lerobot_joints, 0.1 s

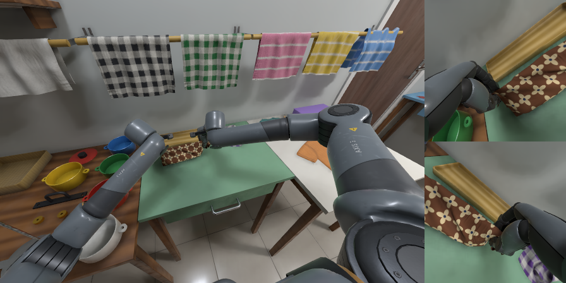R joints 79 62 -92 103 50 -50 75, 665 -146 841, 1 1 -100, 100 5 1, 0, tips 17 42 122, 25 58 124, 6 55 124, -14 43 56. L joints 44 24 -38 93 18 -85 50, 665 71 852, 2 0 -100, -100 -3 -2, 0, tips 18 -44 121, 24 -57 125, 6 -52 123, -14 -43 57. Torso joints 555. Base. Head -17 40. Camera 132 -25 1319, 73 -23 -64, -30 -95 0
{"right_j1.pos": 79.1, "right_j2.pos": 61.6, "right_j3.pos": -91.7, "right_j4.pos": 102.8, "right_j5.pos": 50.3, "right_j6.pos": -50.4, "right_j7.pos": 75.0, "right_grip.pos": 0, "right_thumb_x.pos": 17.4, "right_thumb_y.pos": 41.6, "right_thumb_z.pos": 121.6, "right_index_x.pos": 24.5, "right_index_y.pos": 58.5, "right_index_z.pos": 124.5, "right_middle_x.pos": 5.6, "right_middle_y.pos": 55.1, "right_middle_z.pos": 123.5, "right_ring_x.pos": -13.5, "right_ring_y.pos": 42.7, "right_ring_z.pos": 56.1, "left_j1.pos": 43.7, "left_j2.pos": 23.6, "left_j3.pos": -38.2, "left_j4.pos": 93.1, "left_j5.pos": 17.6, "left_j6.pos": -84.6, "left_j7.pos": 50.1, "left_grip.pos": 0, "left_thumb_x.pos": 17.5, "left_thumb_y.pos": -43.7, "left_thumb_z.pos": 121.2, "left_index_x.pos": 24.4, "left_index_y.pos": -57.0, "left_index_z.pos": 124.5, "left_middle_x.pos": 5.6, "left_middle_y.pos": -52.5, "left_middle_z.pos": 123.0, "left_ring_x.pos": -13.6, "left_ring_y.pos": -43.1, "left_ring_z.pos": 56.6, "t1.pos": 554.8, "forward.pos": 0.0, "left.pos": 0.0, "turn_left.pos": 0.0, "pan.pos": -17.3, "tilt.pos": 40.0}

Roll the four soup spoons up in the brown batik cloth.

{"right_j1.pos": 79.1, "right_j2.pos": 61.7, "right_j3.pos": -91.7, "right_j4.pos": 102.9, "right_j5.pos": 50.3, "right_j6.pos": -50.4, "right_j7.pos": 75.1, "right_grip.pos": 0, "right_thumb_x.pos": 19.4, "right_thumb_y.pos": 61.5, "right_thumb_z.pos": 112.6, "right_index_x.pos": 23.5, "right_index_y.pos": 45.4, "right_index_z.pos": 119.4, "right_middle_x.pos": 5.6, "right_middle_y.pos": 45.2, "right_middle_z.pos": 118.4, "right_ring_x.pos": -13.4, "right_ring_y.pos": 42.5, "right_ring_z.pos": 56.4, "left_j1.pos": 43.7, "left_j2.pos": 23.6, "left_j3.pos": -38.2, "left_j4.pos": 93.1, "left_j5.pos": 17.6, "left_j6.pos": -84.6, "left_j7.pos": 50.2, "left_grip.pos": 0, "left_thumb_x.pos": 19.6, "left_thumb_y.pos": -61.0, "left_thumb_z.pos": 113.2, "left_index_x.pos": 23.4, "left_index_y.pos": -44.0, "left_index_z.pos": 119.4, "left_middle_x.pos": 5.6, "left_middle_y.pos": -44.4, "left_middle_z.pos": 118.9, "left_ring_x.pos": -13.5, "left_ring_y.pos": -42.8, "left_ring_z.pos": 56.6, "t1.pos": 554.8, "forward.pos": 0.0, "left.pos": 0.0, "turn_left.pos": 0.0, "pan.pos": -17.3, "tilt.pos": 40.0}
